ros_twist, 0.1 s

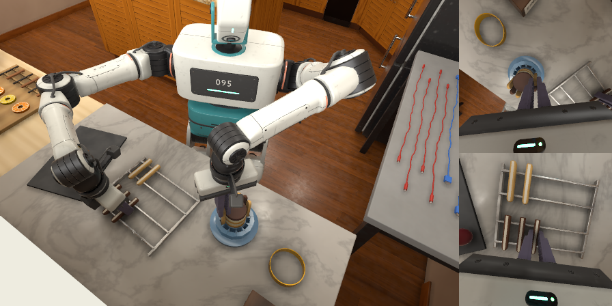R 491 -219 905, -19 10 -98, 46 89 0, 14. L 491 63 992, 0 0 -100, 48 -88 0, 9. Base. Camera 812 98 1618, -63 -6 -77, -15 99 5

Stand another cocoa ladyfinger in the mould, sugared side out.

right_twist: {linear: {x: 0.000, y: 0.000, z: 0.000}, angular: {x: 0.00, y: 0.00, z: 0.00}}
right_gripper: {position: 0.010}
left_twist: {linear: {x: 0.000, y: 0.000, z: 0.000}, angular: {x: 0.00, y: 0.00, z: 0.00}}
left_gripper: {position: 0.017}
cmd_vel: {linear: {x: 0.000, y: 0.000}, angular: {z: 0.00}}
